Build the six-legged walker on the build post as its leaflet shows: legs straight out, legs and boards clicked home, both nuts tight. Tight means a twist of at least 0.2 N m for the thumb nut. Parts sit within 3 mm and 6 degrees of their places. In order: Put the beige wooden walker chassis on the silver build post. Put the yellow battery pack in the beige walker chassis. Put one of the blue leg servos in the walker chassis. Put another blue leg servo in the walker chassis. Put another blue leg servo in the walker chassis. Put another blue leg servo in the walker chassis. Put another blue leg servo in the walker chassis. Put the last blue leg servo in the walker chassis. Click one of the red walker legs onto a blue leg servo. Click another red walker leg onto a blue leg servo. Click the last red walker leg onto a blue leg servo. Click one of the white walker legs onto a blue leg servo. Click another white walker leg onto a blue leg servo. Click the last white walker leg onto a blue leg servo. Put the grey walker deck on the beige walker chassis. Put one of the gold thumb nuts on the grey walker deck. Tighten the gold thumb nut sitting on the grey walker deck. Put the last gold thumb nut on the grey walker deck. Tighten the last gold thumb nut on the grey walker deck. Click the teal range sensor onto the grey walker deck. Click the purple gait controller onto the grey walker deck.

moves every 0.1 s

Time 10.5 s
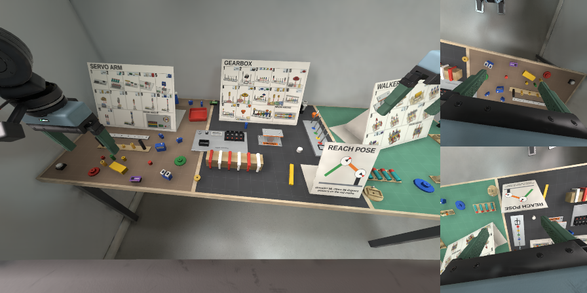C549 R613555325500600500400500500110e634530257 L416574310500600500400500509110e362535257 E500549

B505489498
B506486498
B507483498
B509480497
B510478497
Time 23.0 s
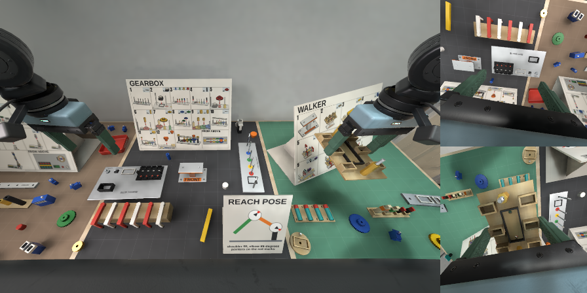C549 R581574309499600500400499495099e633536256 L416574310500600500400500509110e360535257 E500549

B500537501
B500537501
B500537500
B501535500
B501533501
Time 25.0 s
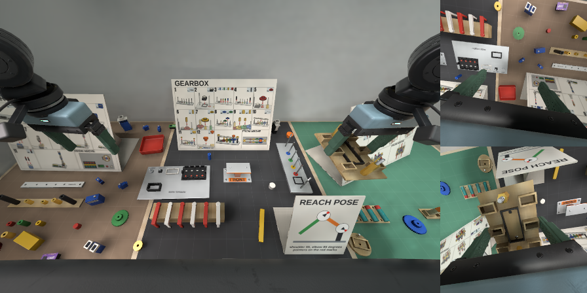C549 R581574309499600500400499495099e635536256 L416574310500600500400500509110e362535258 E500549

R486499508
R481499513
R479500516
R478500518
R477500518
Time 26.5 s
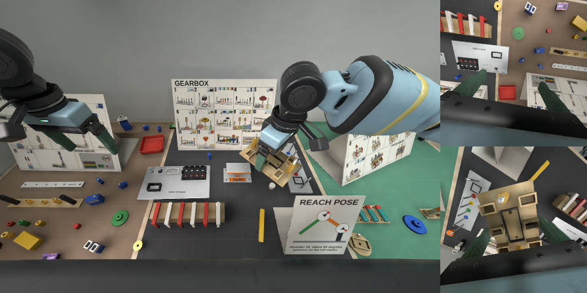C549 R535587314500600500427500432099e606539289 L416574310500600500400500509110e362535258 E500549

R457522479500466500500
R457521480500467500500
R458521481500468500500e464509515
R462519482500470500500
R471514486500477500500
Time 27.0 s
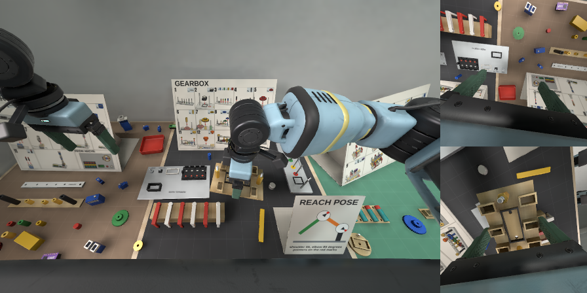C549 R510600302500600500488500401099e587545297 L416574310500600500400500509110e362535258 E500549

R482509492500486500500
R492504496500493500500
hold
hold
R500499500
R500499501
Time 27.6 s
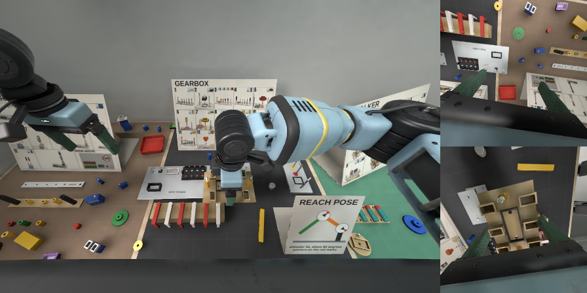C549 R505603300500600500502500400099e582547299 L416574310500600500400500509110e362535258 E500549

R503501506
R506502513
R510505523500501500500
R514506531
R517508536500501500500
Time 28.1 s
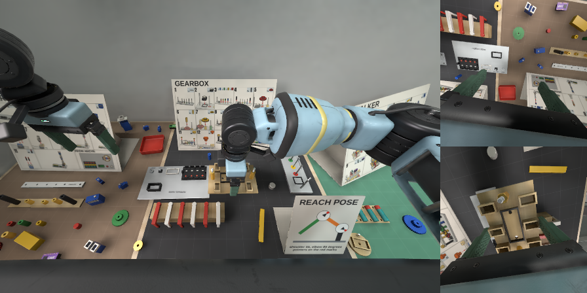C549 R509605309500600500501500400099e585548298 L416574310500600500400500509110e362535258 E500549

R517508537
R514509531e504500499
R511510523
R507508514
R503506506500501500500
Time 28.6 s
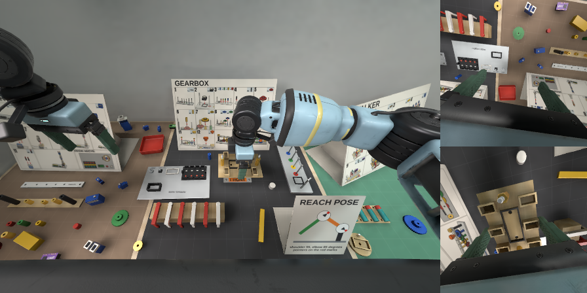C549 R516610324500600500500500400099e588549297 L416574310500600500400500509110e362535258 E500549

hold
hold
hold
R499502500500499500500
R498504500
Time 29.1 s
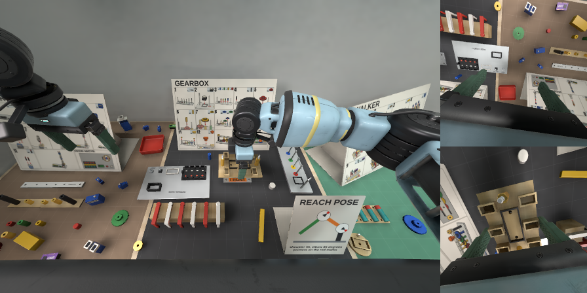C549 R516611324500600500500500400099e587550297 L416574310500600500400500509110e362535258 E500549

R498507500
R499508500500499500500
R499507500
R500505500
R500503500
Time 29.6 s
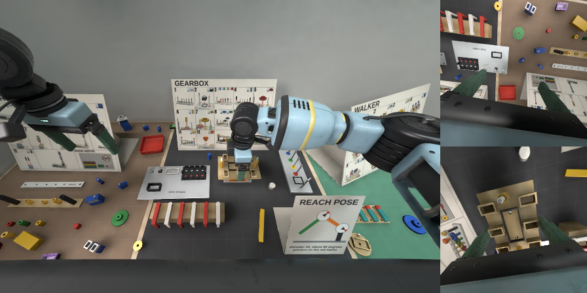C549 R515615325500600500501500400099e586552297 L416574310500600500400500509110e362535258 E500549

hold
hold
R500503500500500500514
hold
hold
R500500500
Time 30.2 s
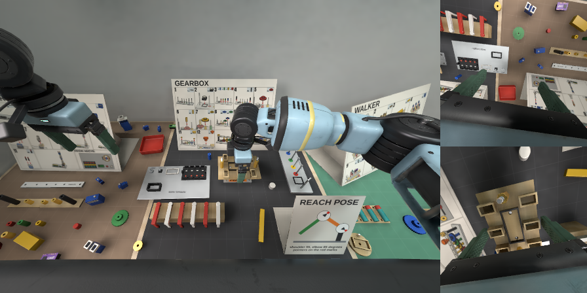C549 R515615324500600500501500400110e586552297 L416574310500600500400500509110e362535258 E500549

hold
R500496500
R500490500
R500480500
R501471500
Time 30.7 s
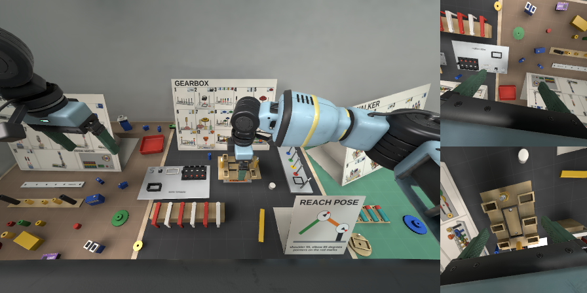C549 R515609324500600500501500400110e587550297 L416574310500600500400500509110e362535258 E500549

R506465499
R513464497e514479496
R525469495
R536476492
R542481491
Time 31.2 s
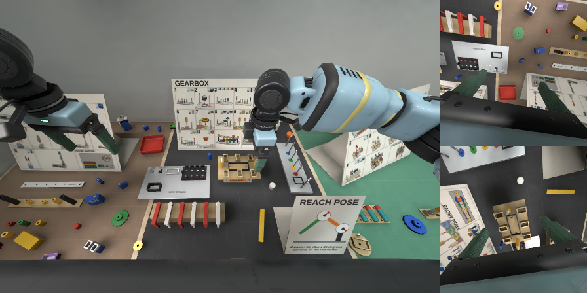C549 R528592322500600500501500400110e597541293 L416574310500600500400500509110e362535258 E500549

R545483490
R546484490
R546484490e535491474
R546484490e533491472
R547484490e533495469
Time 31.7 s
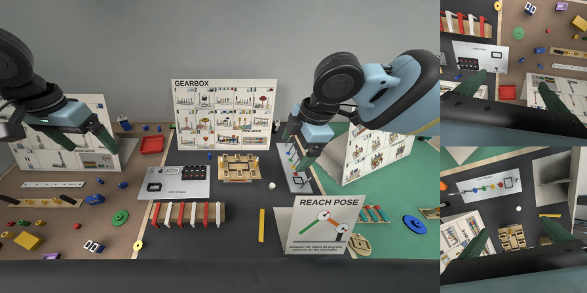C549 R554583316500600500502500400110e618537279 L416574310500600500400500509110e362535258 E500549

R547484490e530496468
R546485490e528497467
R543485491e523497469
R539487491
R530489494500501500500
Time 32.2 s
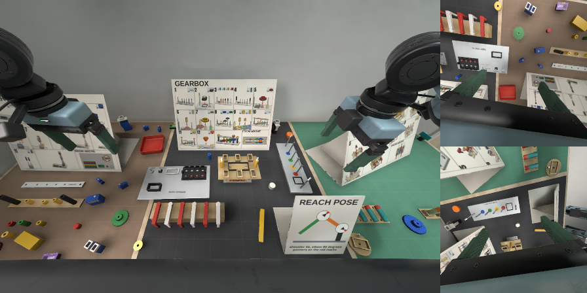C549 R575576311500600500502500400110e632536262 L416574310500600500400500509110e362535258 E500549

R520494496
R509496498
hold
hold
hold
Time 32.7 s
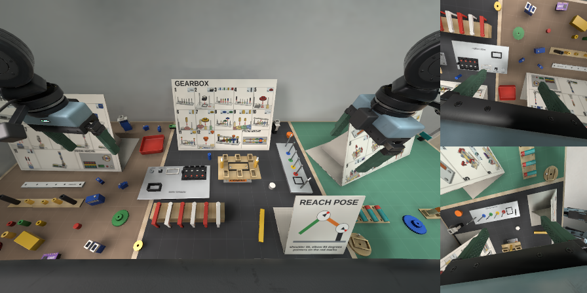C549 R580574310500600500501500400110e635536258 L416574310500600500400500509110e362535258 E500549

B499502500
B496506500
R499500500 B493512500
B490517500
B488521499
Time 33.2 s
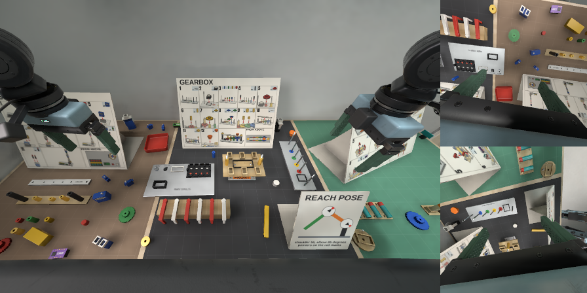C549 R580574310500600500501500400110e634536258 L416574310500600500400500509110e362535257 E500549

B486524499
B484527500
B482531500
B481533499
B480535499
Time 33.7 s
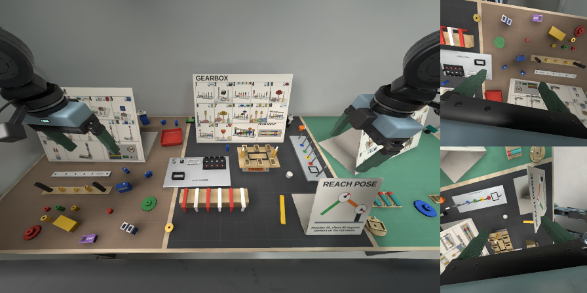C549 R580574310500600500501500400110e637536259 L416574310500600500400500509110e364535259 E500549

B479536499
B479536499
B479536500
B479536500
B480535499
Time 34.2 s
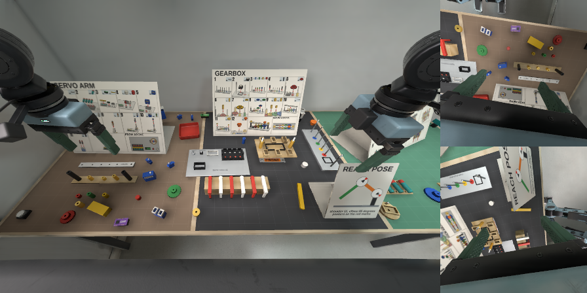C549 R580574310500600500501500400110e636536259 L416574310500600500400500509110e364535259 E500549

B481532499
B483530500
B485527500
B487523499
B489519499
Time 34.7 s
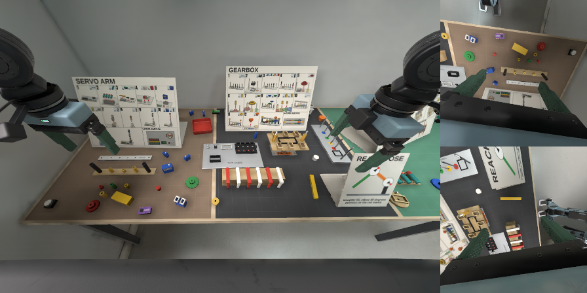C549 R580574310500600500501500400110e636536259 L416574310500600500400500509110e364535258 E500549

B491515500
B494510500
B497505500
hold
hold
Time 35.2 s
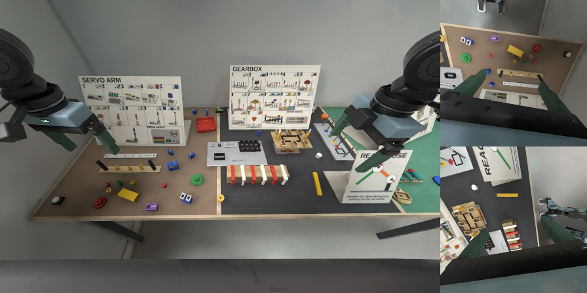C549 R580574310500600500501500400110e635536258 L416574310500600500400500509110e362535258 E500549

hold
hold
hold
L499505497500501500474
L499511494
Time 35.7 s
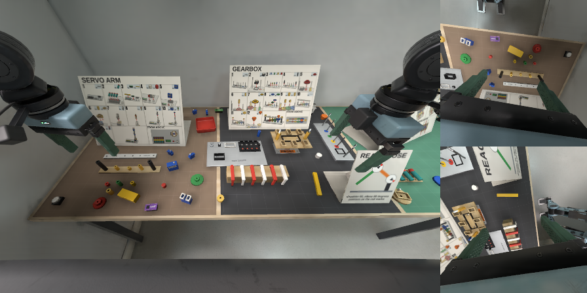C549 R580574310500600500501500400110e634536258 L416576309500600500401500510099e362535257 E500549

L499519494500503500500
L499526495500504500500
L500530496500504500500
L501532496500505500500
L500532496500506500500
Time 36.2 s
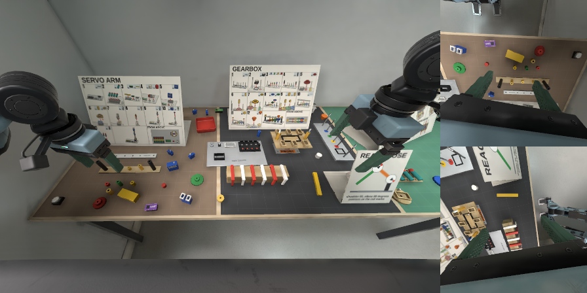C549 R580574310500600500501500400110e634536258 L416589307500600500401500517084e360540254 E500549

L500532495500505500500
L500532495500505500500
L500533495500505500500e499507497
L500531496500505500500e499506498
L500528497500505500500e500505500
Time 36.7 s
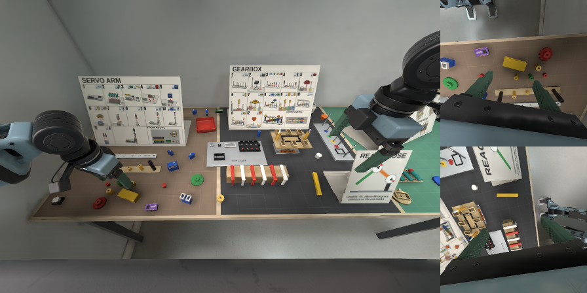C549 R580574310500600500501500400110e634536258 L416609304500600499404500528084e360545253 E500549

L500521497500503500500e500507499
L500513498501502500500e500504499
L500507499
hold
hold
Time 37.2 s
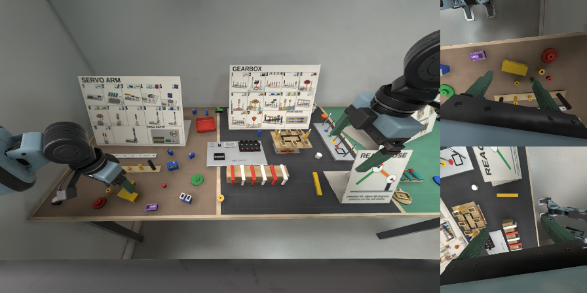C549 R580574310500600500501500400110e634536258 L416614303500600500405500531084e359547252 E500549

hold
L500506499
L499512499
L499520499499500500500
L499527499
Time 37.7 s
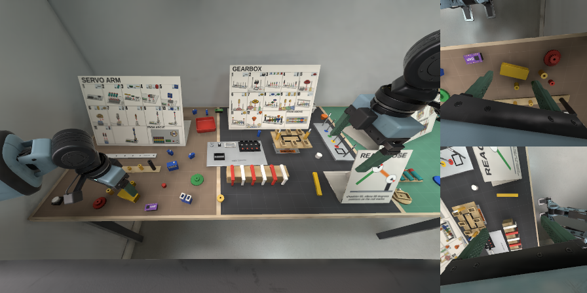C549 R580574310500600500501500400110e634536258 L415620303500600499405500530084e360548253 E500549

L499528499
L499524500
L500517500
L500510500
L500504500
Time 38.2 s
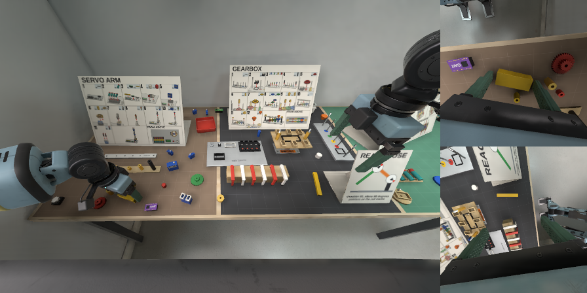C549 R580574310500600500501500400110e634536258 L415630302500600499405500530084e361552254 E500549

hold
L500500500
hold
L500500500500500500475
hold
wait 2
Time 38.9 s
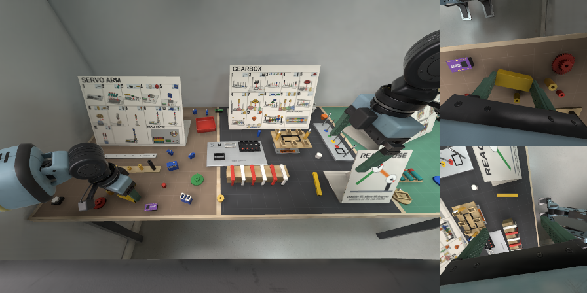C549 R580574310500600500501500400110e634536258 L415630303500600499405500530069e361552254 E500549

L500499500
L500495500
L500490500
L500482500
L500475500
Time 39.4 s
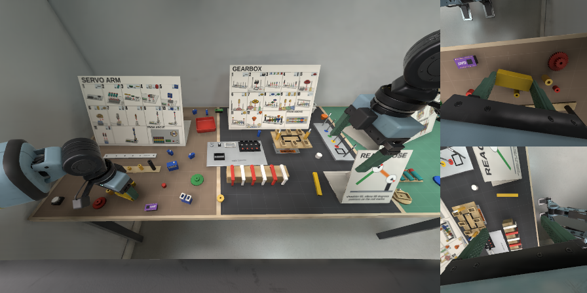C549 R580574310500600500501500400110e634536258 L415624303500600500405500530069e360551253 E500549

L500471500
L500470499
L500469500e498487498
L500469500
L499468500
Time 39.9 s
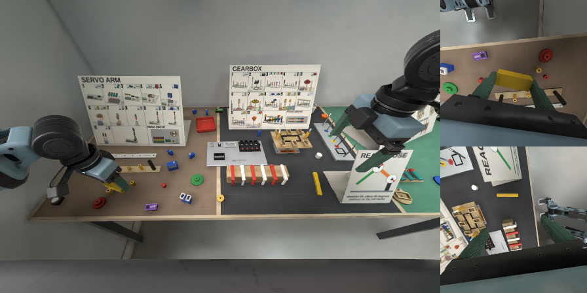C549 R580574310500600500501500400110e634536258 L415607302500600500405500530069e359545251 E500549

L500469500
L500471500
L500474500
L500480500
L500487500
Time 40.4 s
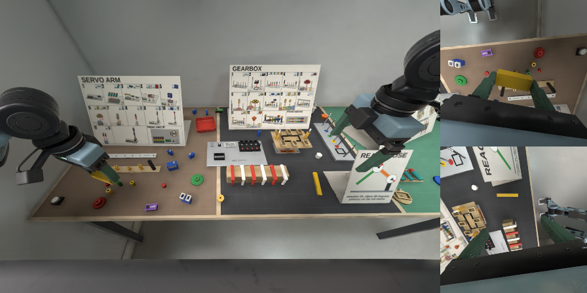C549 R580574310500600500501500400110e634536258 L415594302500600500405500530069e359541251 E500549

L500494500
hold
hold
B500499500
B501496500
B502492500
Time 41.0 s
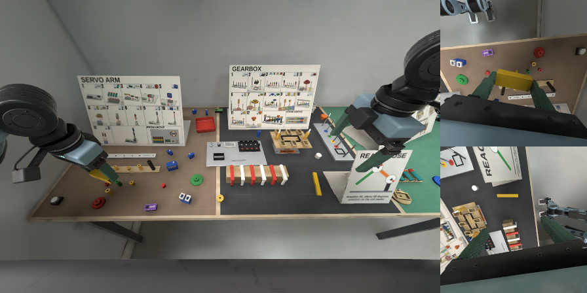C549 R580574310500600500501500400110e634536258 L415593303500600499405500530069e359541251 E500549

B503489500
B504485500
B504481500
B505478501
B506475501
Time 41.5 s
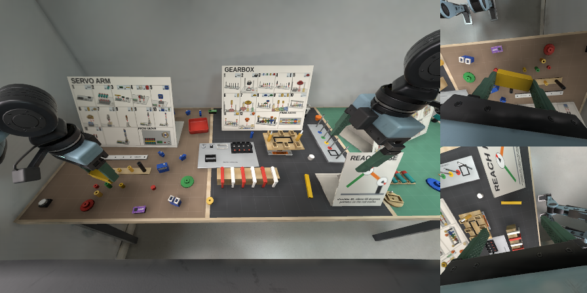C549 R580574310500600500501500400110e633536257 L415593303500600499405500530069e358541251 E500549

B506472500
B507470500
B507468501
B508466501
B508464500
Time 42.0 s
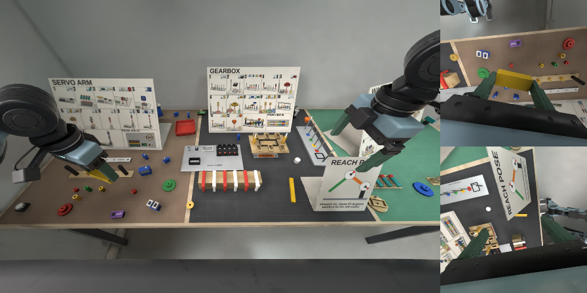C549 R580574310500600500501500400110e633536257 L415593303500600499405500530069e357541251 E500549

B508463500
B509463501
B509463501
B509462501
B508463501
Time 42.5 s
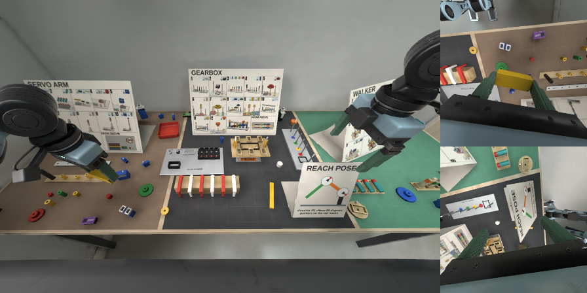C549 R580574310500600500501500400110e633536257 L415593302500600499405500530069e357541251 E500549

B508464500
B508465500
B508467501
B507469501
B506472500
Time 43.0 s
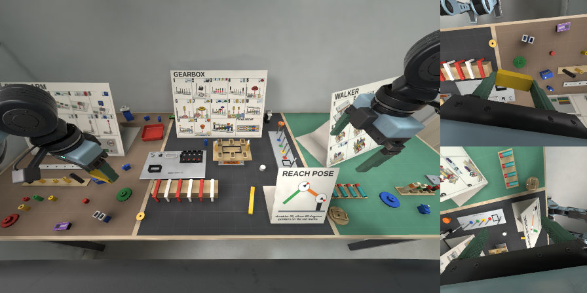C549 R580574310500600500501500400110e633536257 L415593302500600499405500530069e357541251 E500549

B506474500
B505477500
B504480501
B504484501
B503488500
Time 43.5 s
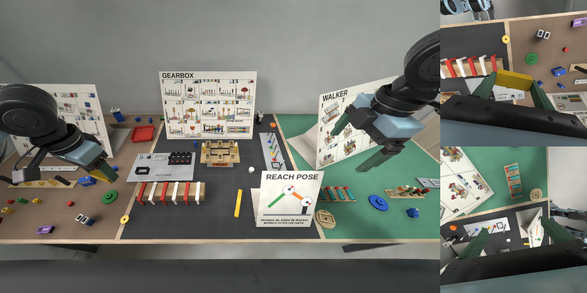C549 R580574310500600500501500400110e634536258 L415593302500600499405500530069e358541251 E500549

B502491500
B501495500
hold
hold
hold
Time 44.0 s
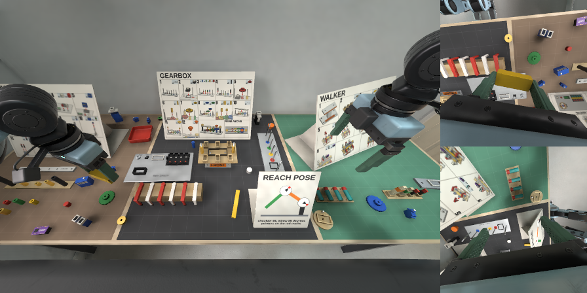C549 R580574310500600500501500400110e635536258 L415593302500600499405500530069e359541251 E500549

hold
hold
L508500504
L517500508500499500500
L529500514500497500500
